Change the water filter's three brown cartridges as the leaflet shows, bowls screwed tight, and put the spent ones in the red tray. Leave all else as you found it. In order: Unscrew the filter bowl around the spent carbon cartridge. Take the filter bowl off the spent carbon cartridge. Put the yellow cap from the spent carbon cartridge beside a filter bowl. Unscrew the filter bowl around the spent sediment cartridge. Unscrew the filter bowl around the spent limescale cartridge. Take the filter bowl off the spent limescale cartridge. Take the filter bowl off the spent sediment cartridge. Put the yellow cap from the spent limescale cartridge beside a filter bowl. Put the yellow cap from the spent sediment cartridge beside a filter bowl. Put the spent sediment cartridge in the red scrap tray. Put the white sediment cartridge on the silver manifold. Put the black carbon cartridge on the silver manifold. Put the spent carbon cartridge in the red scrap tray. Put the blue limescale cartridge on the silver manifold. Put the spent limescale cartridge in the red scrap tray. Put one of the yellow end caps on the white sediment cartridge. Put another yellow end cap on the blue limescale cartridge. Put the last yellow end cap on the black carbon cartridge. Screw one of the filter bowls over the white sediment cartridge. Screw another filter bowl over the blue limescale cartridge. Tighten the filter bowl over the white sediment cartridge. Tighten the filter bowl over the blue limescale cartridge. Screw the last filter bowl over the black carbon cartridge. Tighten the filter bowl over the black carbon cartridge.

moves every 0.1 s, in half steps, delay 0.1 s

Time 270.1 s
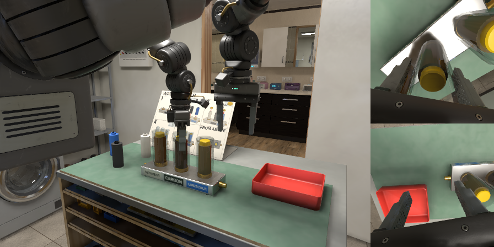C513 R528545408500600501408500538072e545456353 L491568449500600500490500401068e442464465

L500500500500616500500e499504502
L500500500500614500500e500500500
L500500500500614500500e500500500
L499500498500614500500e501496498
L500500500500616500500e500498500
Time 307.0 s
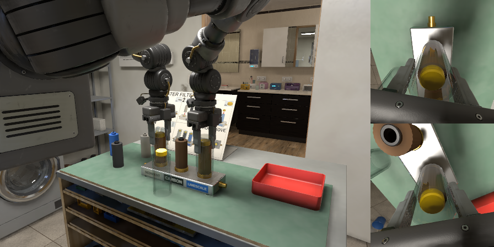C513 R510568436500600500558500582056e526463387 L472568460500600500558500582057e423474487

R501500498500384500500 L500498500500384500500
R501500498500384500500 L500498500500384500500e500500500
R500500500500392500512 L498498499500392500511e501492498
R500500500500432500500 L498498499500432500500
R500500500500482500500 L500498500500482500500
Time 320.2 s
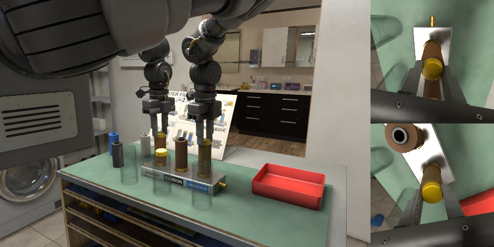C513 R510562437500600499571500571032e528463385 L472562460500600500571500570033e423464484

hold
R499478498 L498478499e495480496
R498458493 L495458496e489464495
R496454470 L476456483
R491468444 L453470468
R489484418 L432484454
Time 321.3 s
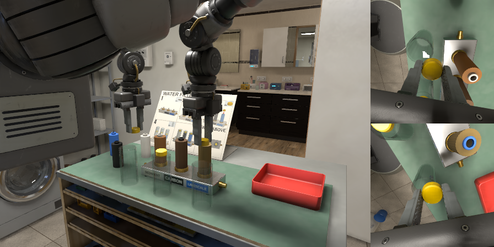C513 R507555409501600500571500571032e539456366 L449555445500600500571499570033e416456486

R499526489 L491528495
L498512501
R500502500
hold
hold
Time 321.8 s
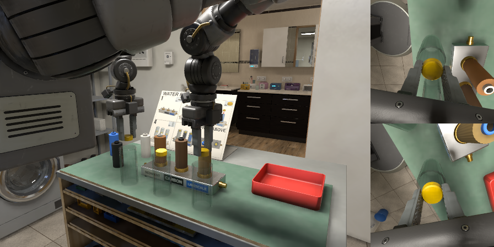C513 R506560407500600499571500571032e540458367 L447560444500600500571500570033e417459487

hold
R499500502 L502500501
hold
hold
hold
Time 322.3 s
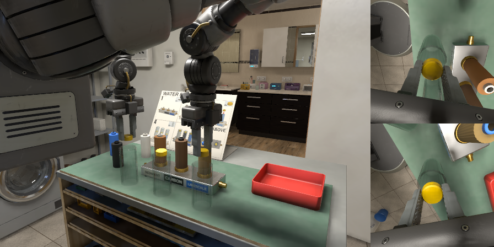C513 R506560407500600499571500571032e540458367 L447559444500600500571500570033e417459487

R500516500 L499514498
R500530500 L498530499
R500534500 L499534502
R500526500502500501518 L499526502500500500518
R500514500 L500516500
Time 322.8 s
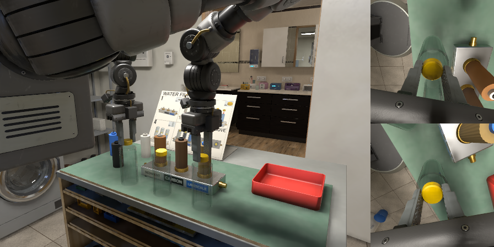C513 R506565407500600499571500571032e541463368 L447565444500600500571500570033e419464487

hold
R499500498
hold
hold
hold
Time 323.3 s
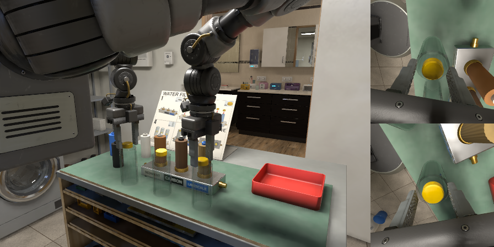C513 R506566406500600500571500571050e541464368 L447566444500600500571500570051e419465487

R500478500500524500509 L500476500500498500509
R497456503500550500500 L499452504500496500500
R487438517500580500500e483456502 L501440525501494498500
R476436533500602500500e473458515 L501444550500492500500
R463454560500612500500e464476542 L503464580500492500500
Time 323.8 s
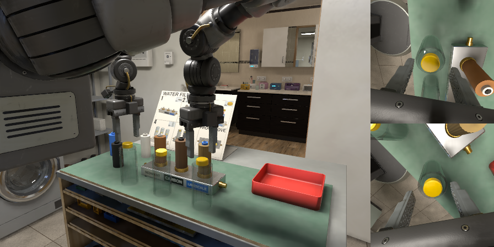C513 R505557409500600500594500534059e538456368 L448557447500600500569500573060e411456489

R452480578498614501500e455500565 L506488599500492500500
R447496587498614501500 L510500608500490500500
R447500587500614500500 L510502608500490500500
R446500585502614501500 L510500606500492500500e462504517
R446500585502616501500 L508498606502492501500
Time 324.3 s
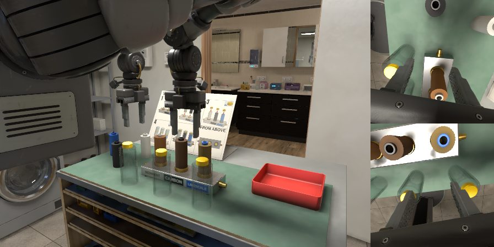C513 R492552429500600499578500437059e525459386 L449554473500600499563501578060e398457496

R446500585500616500500e430514566 L508498606502490501500
R448500585500614500500e420506563 L509502604502490501500
R447500587501614498500e420512559 L508514600501492498500
R448500583500612500500e417514554 L507524589501492498500
R457500567502592501500e428514543 L505538557502492501500
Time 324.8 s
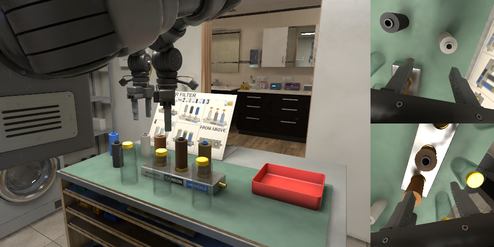C513 R478552452500600499485499401059e505463403 L451555500500600499556501583060e395461498

R468498547502566499500 L503544526
R483500522502536501500 L503530505
R496500507 L502512499
hold
hold
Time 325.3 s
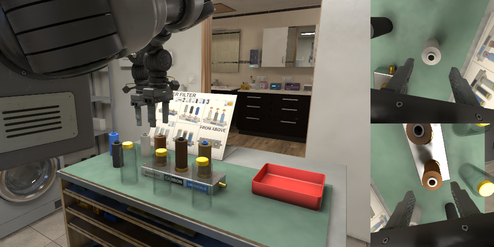C513 R472552461499600500446500416059e498466407 L452562506500600500554500584060e397466498

R501518498 L499522498
R501542498 L497548497
R502568499 L499576498e505564512
R502580501 L500588500
R502572501 L500582500
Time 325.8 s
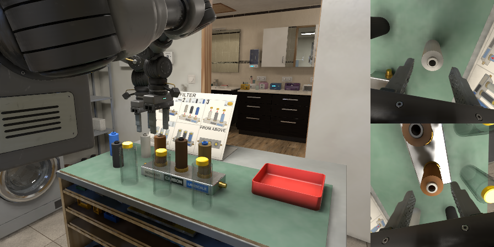C513 R472562460499600500446500416059e499474408 L452573505499600500554500584060e399477500

R500552500 L500558500501498498500
R499526498501500498500 L499528498
hold
hold
R500498500500500500471 L500500500500500500471
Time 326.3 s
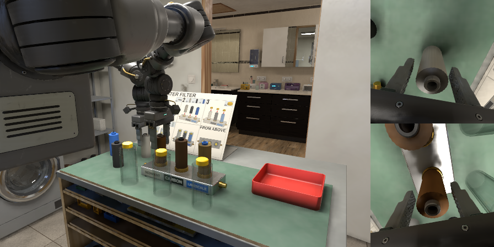C513 R472572460500600500446500416059e498479409 L452584505500600500553500585060e399482500

R502500501
hold
R500500500 L501500498
hold
hold
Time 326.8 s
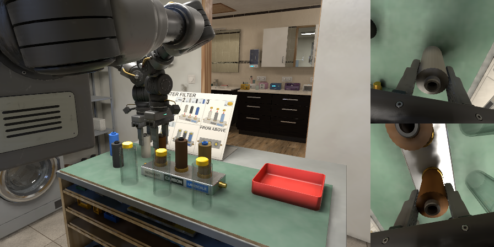C513 R472572460500600500446500416041e498479409 L452584505500600500553500585041e399482500

hold
hold
R500478500 L500490500
R500452500 L500476500
R500418500 L500460500
R501398498e500428485 L499448498
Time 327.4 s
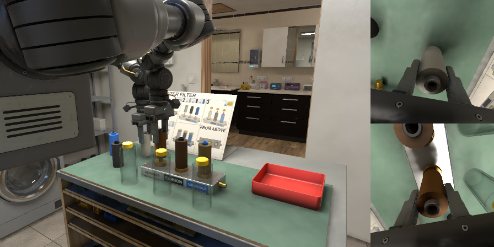C513 R472563460500600500446500416041e498473408 L452580505500600500553500585041e399480501

R510386494e500410477 L501436498
R524392488e504408470 L500432500
R554420476e531432461 L500432500
R582454464e559458452 L501434498
R602480460 L502434499
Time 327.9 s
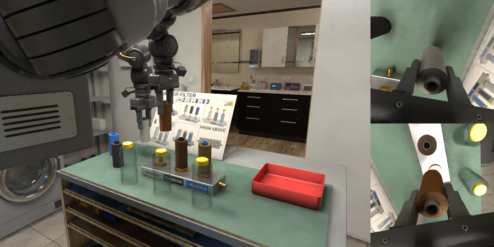C513 R483540456500600500446501416041e505454399 L451563505500600500553500585041e395469500

R607494457 L504434499
R608500455 L504436495e497456489
R605500456 L504438486e502456486
R605498456 L509442475
R606498454 L516450463
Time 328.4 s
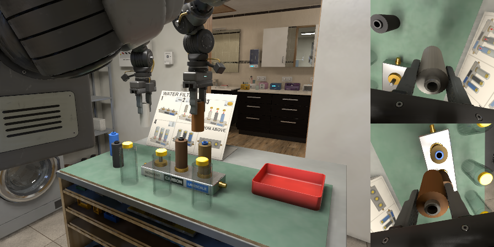C513 R511539445500600500446500416041e522453386 L453546503500600500553500585041e395458497

R606498454 L521466452
R605500456e540496451 L525480445
R605500458e535498456 L528492441
R605498458e530498458 L527496441
R605498456e530504460 L527500439e535482478
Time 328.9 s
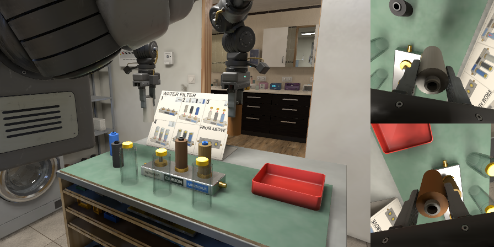C513 R539539433499600500446500416041e533453373 L459541488500600500553500585041e401454493

R605498456e528510466 L527500439e537476473
R606500454 L527498439
R606500454 L527498439
R605500458 L527500441
R603504458 L527500441
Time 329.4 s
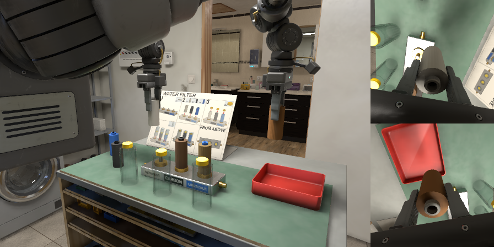C513 R566539422499600500446500416041e539456367 L467541473500600500553500585041e410451487

R596526460 L524500444
R582550466 L523500448
R553562479e514562508 L519500460
R525558492 L514498473
R505538497 L504498486
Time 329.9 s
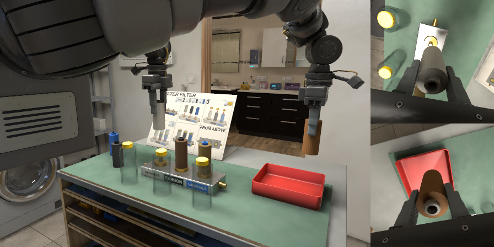C513 R584551414499600500446500416041e542468369 L472542461500600500553500585041e418452483

hold
hold
hold
R500500500
hold
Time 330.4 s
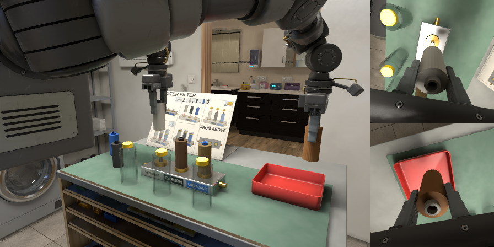C513 R584553414500600500446500416041e542469368 L472541460500600500553500585041e418452482

R500510500 L502512501
R499524502 L500536500e510518501
R499546502 L498564499e515536506
R499568502e507554506 L500588500e520556510
R502584501 L500594500
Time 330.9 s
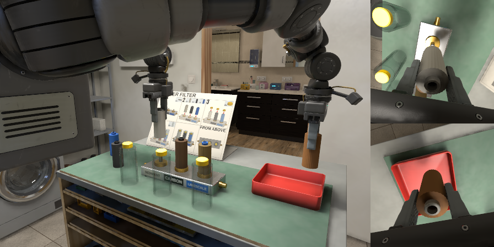C513 R584562415500600500446500416041e543476369 L472553460500600500553500585041e421459484

R502590499 L502578501
R500578500 L500556500
R496562499e494554507 L498542499
R498544499 L496534499
R499532498 L498534499
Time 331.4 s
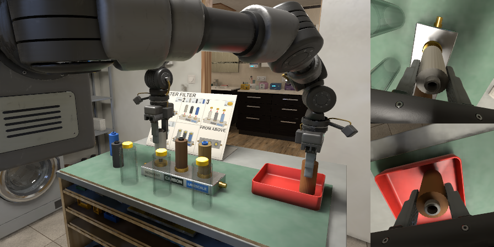C513 R584581415500600500446500416041e543491372 L472569460500600500553500585041e424470485

R500520500 L500524500
L500512500
R500502500
hold
hold
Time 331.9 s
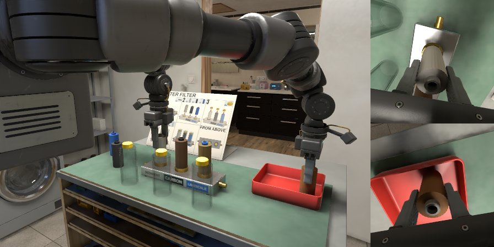C513 R584583415500600500446500416041e542493372 L472572460500600500553500585041e425473485

R500502500500500500519 L500504500500500500519
hold
hold
hold
hold
hold
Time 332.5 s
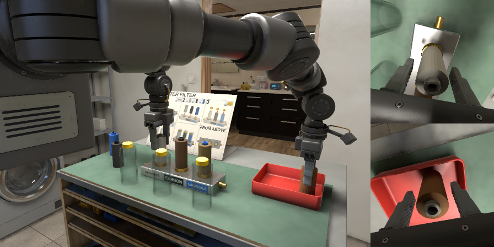C513 R584583415500600500446500416060e542493372 L472573460500600500553500585060e425473485

R498484499 L498492499
R500460500 L500480500
R499428502 L500464500
R496402501 L498448499
R480392505 L496438501e489450493
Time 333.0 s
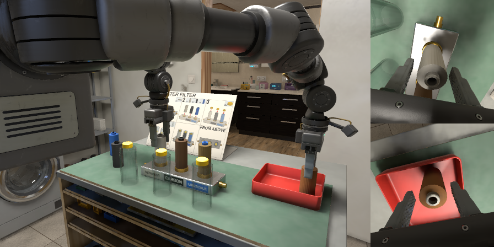C513 R584573415500600501446501416060e544484370 L473567460501600500553500585060e423468485

R457398513 L493436502
R433422523 L482446505
R412452532e494446490 L467464514
R398476538e492460500 L452480522
R389490540e487468511 L441492527
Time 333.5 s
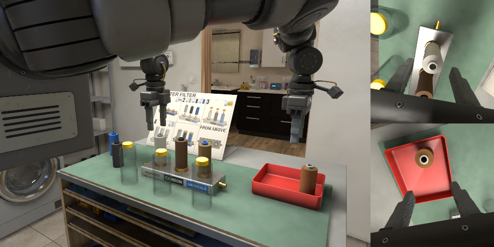C513 R569553420500600501446501416060e544468366 L468554462501600500553499585060e415459487

R389498542e482476520 L434498530
R390502538 L432502529
R389500540 L432500529
R390500538 L432500529
R391500541e468490543 L434500530
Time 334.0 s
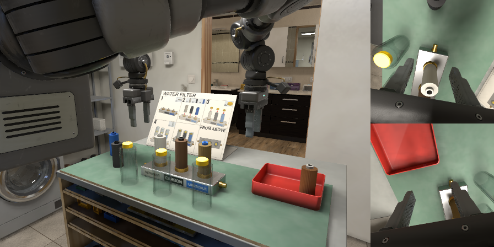C513 R540552431501600500446501416060e538465373 L450554470501600500553499585060e399458496

R391500541e458480549 L434500530
R389500540e452484553 L434502530
R390500538 L434506528
R392500539 L442516523
R392500539 L455530519e464518511
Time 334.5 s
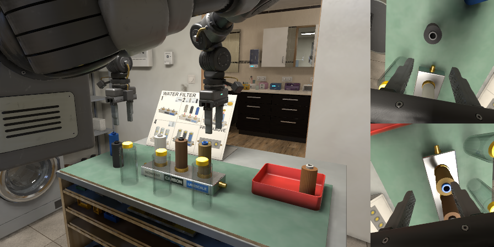C513 R512552441500600500446500416060e526463387 L433554477501600500553500585060e381460501

R401500535 L472538511
R420500528 L488536505
R450500517 L498524501
R478500506 L500510500
R496500501
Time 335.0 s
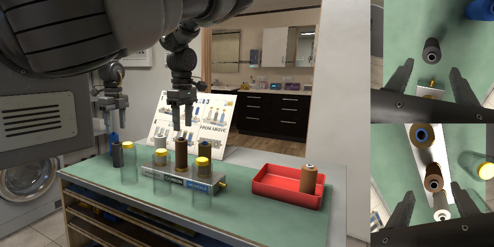C513 R491552449500600500446500416060e516464396 L428562480501600500553500585060e379465502

hold
hold
hold
R500518500 L498522499
R501542498 L499548498
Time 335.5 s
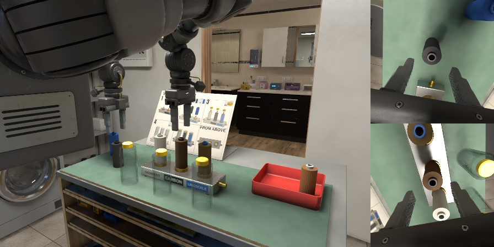C513 R491553449500600500446500416060e516465396 L428563480501600500553500585060e379466503

R501568498 L501576498499502502500
R502582501 L502590501
R502572501e499544510 L500578500e517552505
R500550500 L498558499
R498522499 L498528499
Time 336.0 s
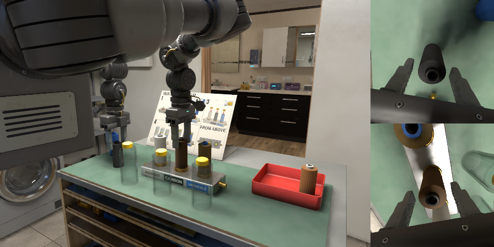C513 R492570449500600500446500416060e517476398 L428582480499600500554501584060e384479504

R499508498
hold
R501500498500500500470 L501498498500500500470
R500500500 L502500501
hold
